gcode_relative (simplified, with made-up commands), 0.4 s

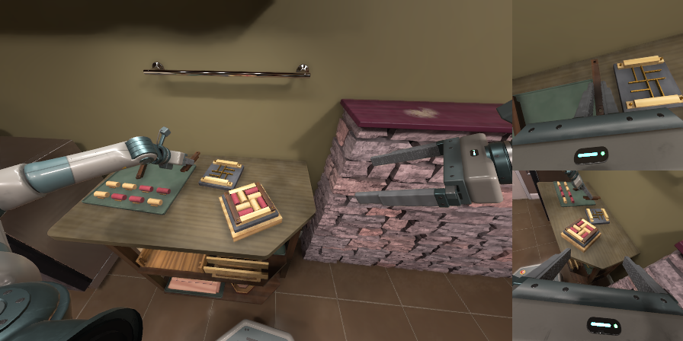R 475 -166 1098, 35 68 -65, 92 -39 8, 128. L 656 465 885, 71 0 -71, 0 -100 0, 17. Base. Camera 136 21 1367, 73 18 -66, 24 -97 0

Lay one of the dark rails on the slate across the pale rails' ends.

T1 G91 G1 X0.2 Y-0.3 Z-0.1
T2 G91 G1 X9.6 Y-60.3 Z-7.5 A0.0 B0.0 C0.0 S0.2
